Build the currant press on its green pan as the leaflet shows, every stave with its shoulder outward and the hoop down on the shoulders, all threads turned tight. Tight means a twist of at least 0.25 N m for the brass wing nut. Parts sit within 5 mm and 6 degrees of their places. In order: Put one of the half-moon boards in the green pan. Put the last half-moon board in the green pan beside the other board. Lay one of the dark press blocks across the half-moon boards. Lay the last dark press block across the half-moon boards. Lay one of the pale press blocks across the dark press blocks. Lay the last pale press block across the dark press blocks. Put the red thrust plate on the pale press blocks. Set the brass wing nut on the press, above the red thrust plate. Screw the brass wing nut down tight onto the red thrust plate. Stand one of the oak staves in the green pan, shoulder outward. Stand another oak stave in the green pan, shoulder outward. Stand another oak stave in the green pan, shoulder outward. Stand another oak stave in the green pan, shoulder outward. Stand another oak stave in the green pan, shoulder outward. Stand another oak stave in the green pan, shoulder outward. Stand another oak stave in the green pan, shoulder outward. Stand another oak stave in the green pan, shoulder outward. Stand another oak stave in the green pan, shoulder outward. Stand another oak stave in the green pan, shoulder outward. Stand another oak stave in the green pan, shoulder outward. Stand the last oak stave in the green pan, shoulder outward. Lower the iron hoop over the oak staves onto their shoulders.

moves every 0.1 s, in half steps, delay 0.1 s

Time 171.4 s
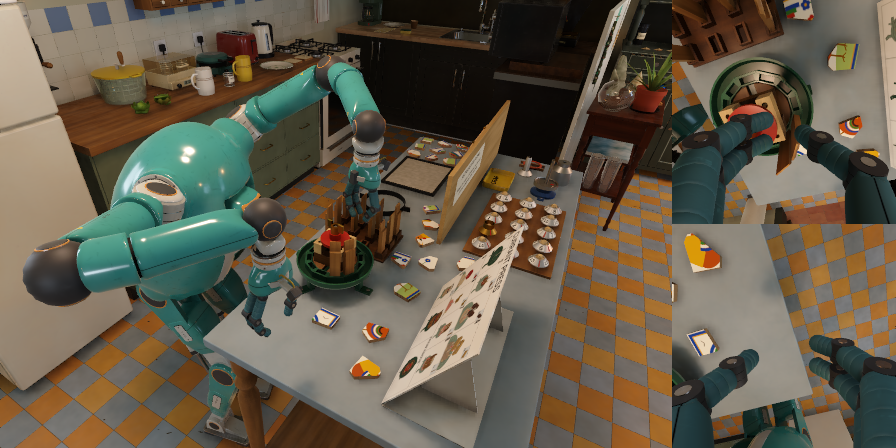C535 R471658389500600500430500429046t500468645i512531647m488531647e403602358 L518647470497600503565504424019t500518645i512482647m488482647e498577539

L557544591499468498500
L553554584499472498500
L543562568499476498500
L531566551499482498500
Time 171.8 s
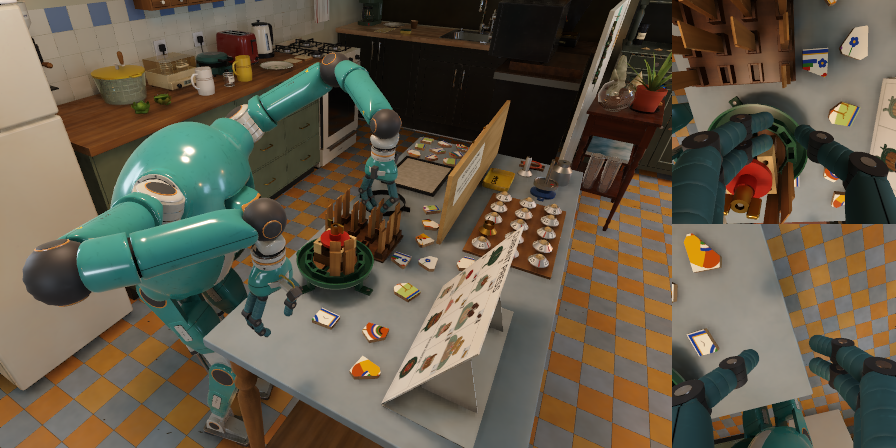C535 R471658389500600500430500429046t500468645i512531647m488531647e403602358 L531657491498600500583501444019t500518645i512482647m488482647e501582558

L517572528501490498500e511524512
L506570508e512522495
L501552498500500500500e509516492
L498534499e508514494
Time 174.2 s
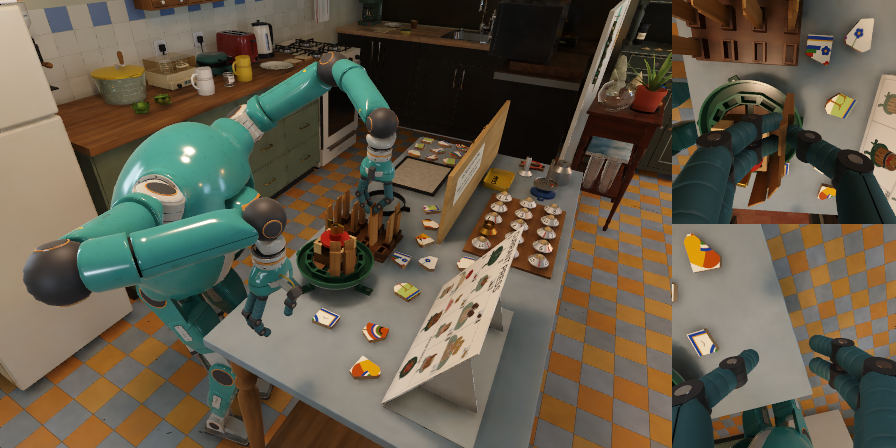C535 R471658389500600500430500429046t500468645i512531647m488531647e403602358 L522648475496600502586504450000t500508645i512491647m488491646e498577543

L457510423501500504500e495510430
L470520444e496510449
L485530473499500502500
L494526492
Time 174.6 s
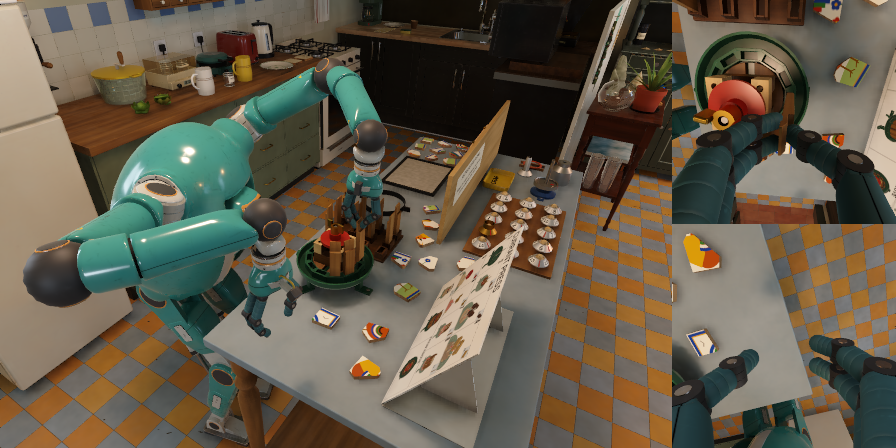C535 R471658389500600500430500429046t500468645i512531647m488531647e403602358 L515651462494600502586506450000t500508645i512491647m488491646e497578532

L500518500
hold
hold
hold
L502506501500498500500
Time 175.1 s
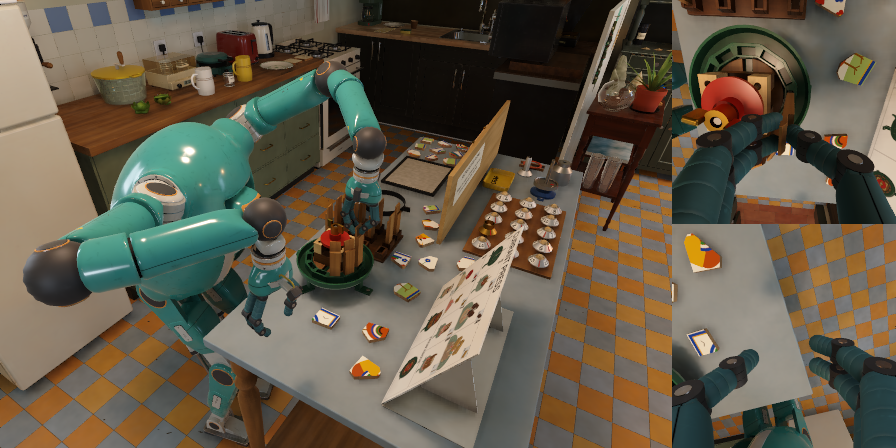C535 R471658389500600500430500429046t500468645i512531647m488531647e403602358 L515654462494600502586506450000t500508645i512491647m488491646e497580531

L502512501502496501500
L500514500
L500514500
L500518500
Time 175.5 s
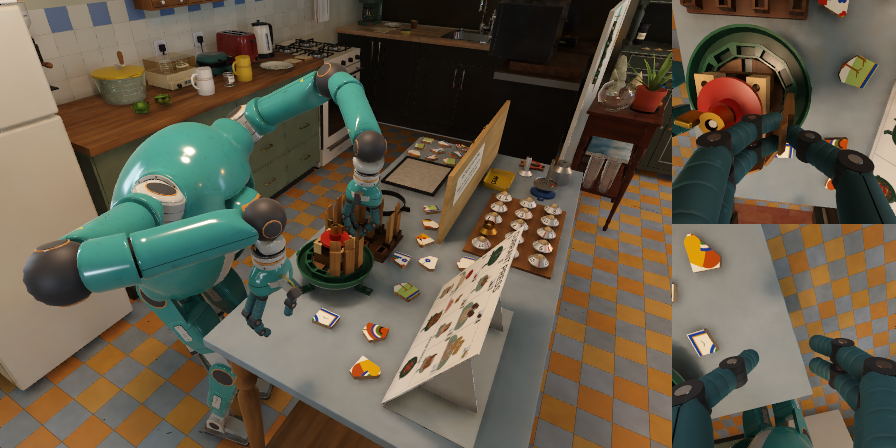C535 R471658389500600500430500429046t500468645i512531647m488531647e403602358 L515657462494600503587507451000t500508645i512491647m488491646e498581530

L500520500
L500518500
L500516500
L500510500
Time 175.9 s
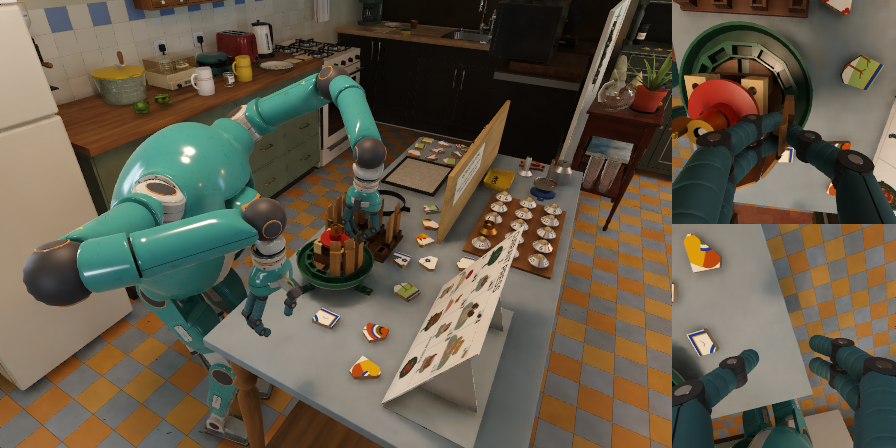C535 R471658389500600500430500429046t500468645i512531647m488531647e403602358 L515661462494600503587507451000t500508645i512491647m488491646e499583530

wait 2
Lt500482491i500515493m500515493
L500500500t500494497i500505498m500505498
Lt500501500i500499500m500499500
Lt500502500i500498500m500498500
Lt500503500i500497500m500497500
L500498500t500504500i500496500m500496500
L500488500t500508500i500493500m500493500
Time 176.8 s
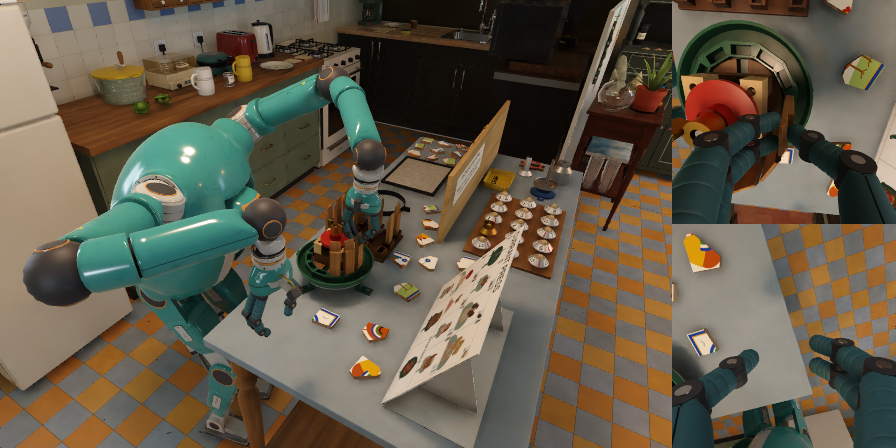C535 R471658389500600500430500429046t500468645i512531647m488531647e403602358 L515662462494600503587507451006t500512645i512488647m488488647e499583530

L500472500t500506500i500495500m500495500
L500448500
L503430505
L514440525
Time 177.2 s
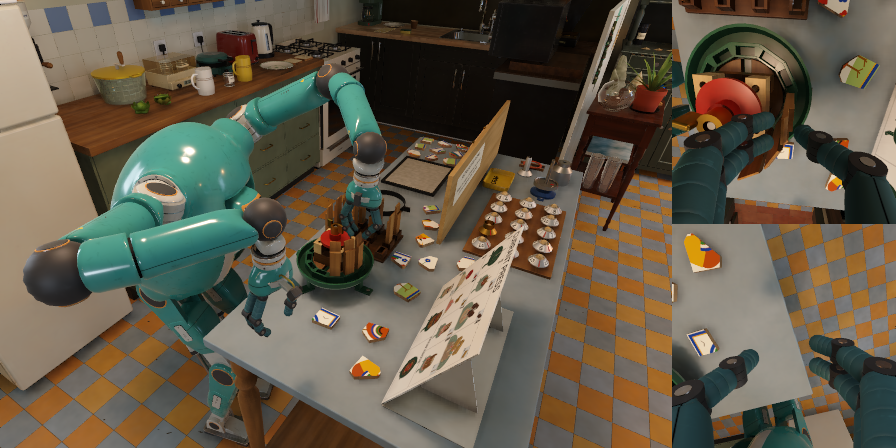C535 R471658389500600500430500429046t500468645i512531647m488531647e403602358 L515653462494600503587507451018t500518645i512483647m488483647e497579531

L526464547501500498500
L542494572499500498500
L553516592e509498577
L558528602499502498500
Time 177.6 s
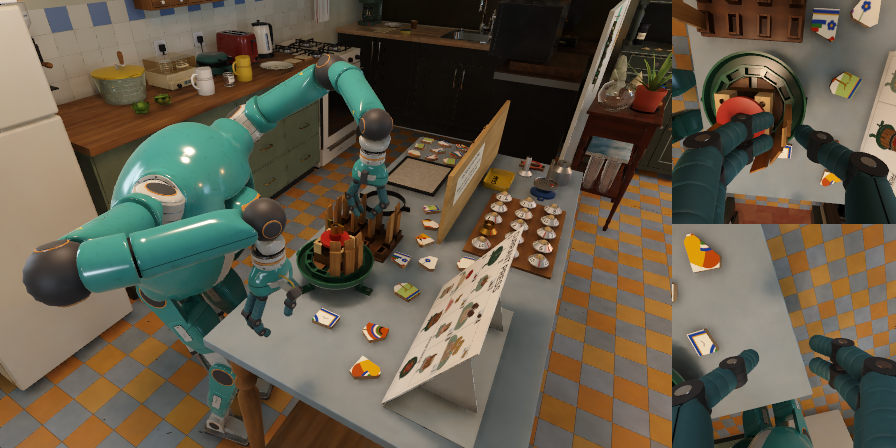C535 R471658389500600500430500429046t500468645i512531647m488531647e403602358 L521647472495600502587505451018t500518645i512483647m488483647e498577540

L560528604
L560528604499500498500
L560526604499500498500
L560528604499502496500
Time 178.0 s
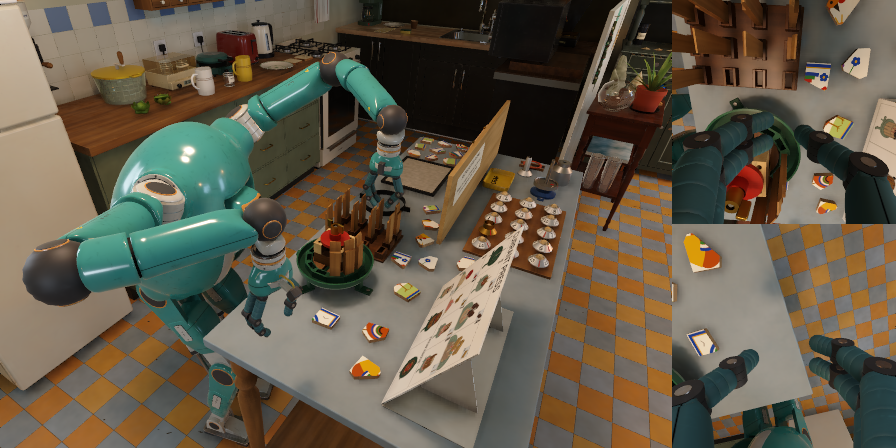C535 R471658389500600500430500429046t500468645i512531647m488531647e403602358 L534653494497600501587503450018t500518645i512483647m488483647e500580558

L558530602
L548532587499500498500e498522549
L537540567e499518533
L523558538501500498500
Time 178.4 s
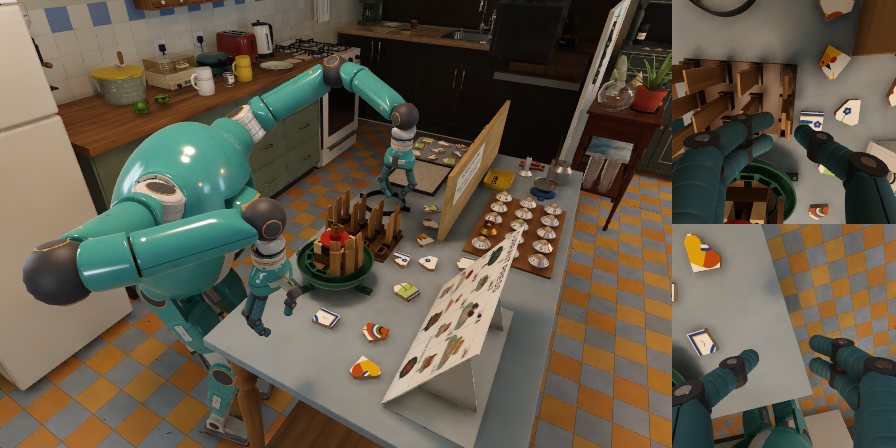C535 R471658389500600500430500429046t500468645i512531647m488531647e403602358 L547660517499600499586501450018t500518645i512483647m488483647e500587573

L509568513
L502558501
L498538499
L498518499
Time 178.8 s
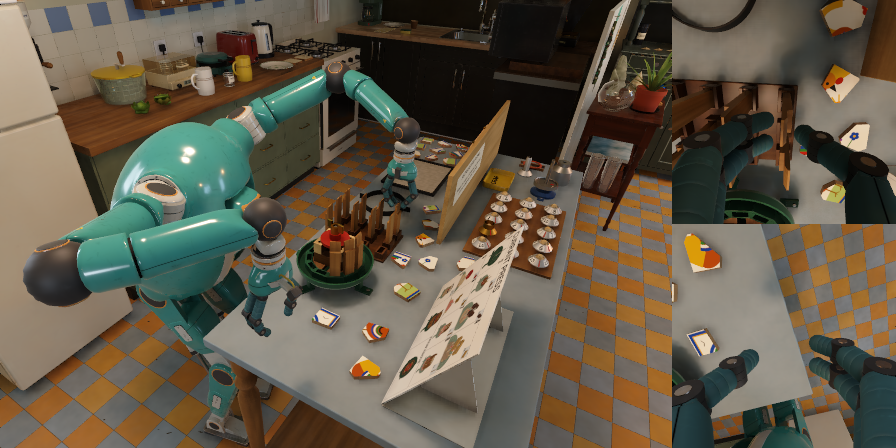C535 R471658389500600500430500429046t500468645i512531647m488531647e403602358 L549672520499600500586501450018t500518645i512483647m488483647e502591574

hold
hold
hold
Lt500495500i500506500m500505500
hold
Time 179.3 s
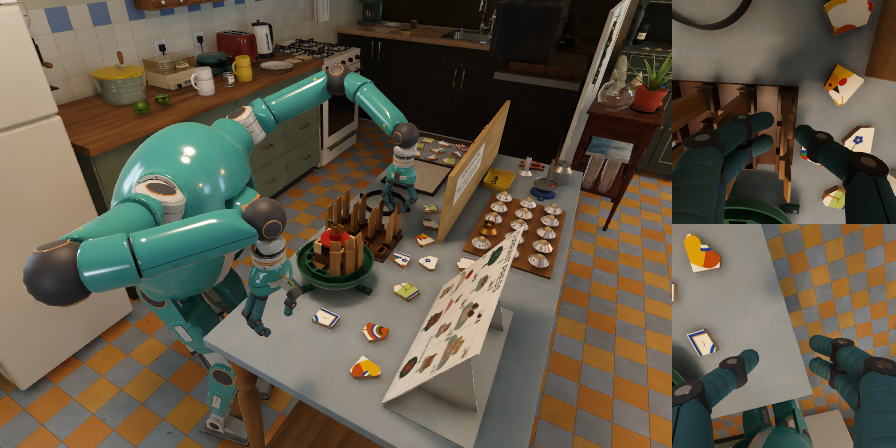C535 R471658389500600500430500429046t500468645i512531647m488531647e403602358 L549674520499600500586500450018t500518645i512483647m488483647e502592574

L501500498i500506500m500505500
Lt500495500i500506500m500505500
Li500506500m500505500
L500498500t500495500i500506500m500505500
